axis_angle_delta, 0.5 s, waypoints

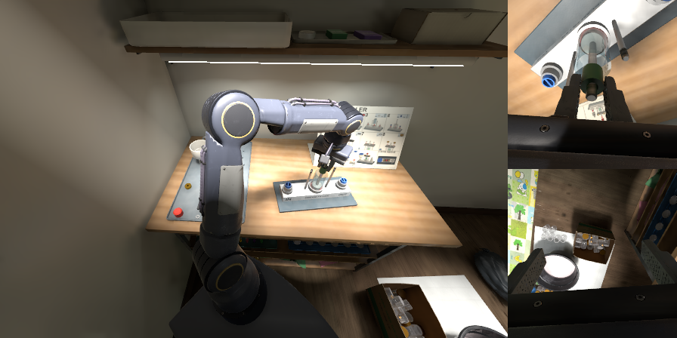R 326 -345 242, 0 0 -100, 47 88 0, 110. L 531 158 190, 20 2 -98, -7 100 0, 25. Base. Head 43 47. Camera 30 54 647, 50 46 -73, 68 -73 0

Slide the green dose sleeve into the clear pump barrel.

right position: 0.0 0.0 0.0
left position: 0.0 0.1 -3.1; rotation: -0.55 0.83 0.11 0.5; gripper: 2.1
